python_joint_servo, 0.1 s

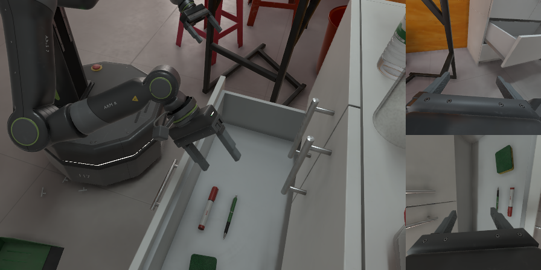R joints 0 36 119 10 -79 -65, 499 -428 249, 64 -29 -71, -73 5 -68, 80. L joints -22 21 110 70 -40 124, 402 250 141, 72 -51 -46, -56 -83 4, 110. Torso joints 387. Camera 489 -826 800, -5 64 -76, 99 13 5
right.servo_j([0.005, 0.626, 2.081, 0.182, -1.379, -1.140])
right.gripper.move(0.080)
left.servo_j([-0.386, 0.373, 1.918, 1.217, -0.703, 2.170])
left.gripper.move(0.110)
torso.move(0.387)

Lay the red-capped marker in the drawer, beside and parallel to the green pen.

finish()
